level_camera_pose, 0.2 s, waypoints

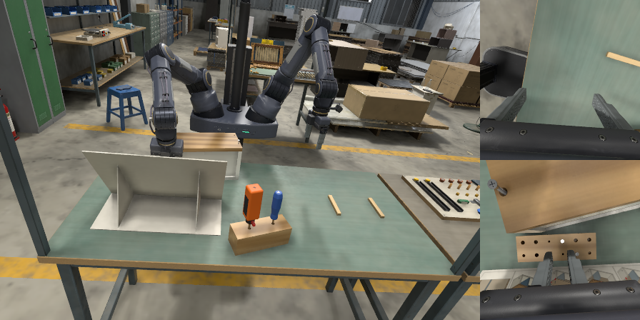R -213 569 907, -2 97 25, 100 0 7, 22. L 369 480 1078, 0 100 0, 22 0 -97, 104. Base. Camera 682, 5 49 87, 99 -11 0
R447642477498597525600500507022 L592620520500600500522500403104 B500500500

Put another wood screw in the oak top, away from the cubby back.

R448643481499597525600500504022
